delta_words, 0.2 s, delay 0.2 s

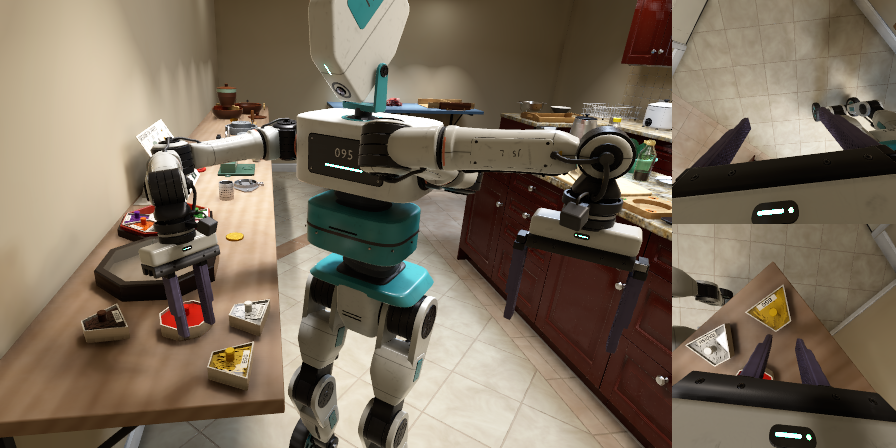R -243 485 689, 15 98 -11, -64 1 -77, 44. L 345 368 547, 0 100 0, -84 0 55, 128. Base. Camera 587, 1 37 93, 100 -4 0

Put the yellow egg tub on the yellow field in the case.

R right 60 down 11 near 13 tipnear 1 ccw 6 tipright 1 L up 1 B500500500
